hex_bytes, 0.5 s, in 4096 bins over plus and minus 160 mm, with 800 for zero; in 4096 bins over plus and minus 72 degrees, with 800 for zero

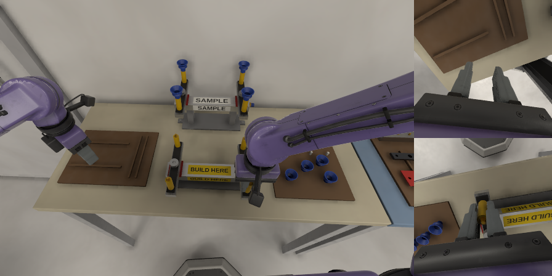R 115 504 221, 0 100 0, -100 0 4, 17. L -338 462 295, 0 100 0, 80 0 -60, 38. Base. Camera 1464, 0 79 61, 100 0 0

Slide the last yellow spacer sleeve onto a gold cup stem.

7FF801812800800800AB880080080080080080099C800800800
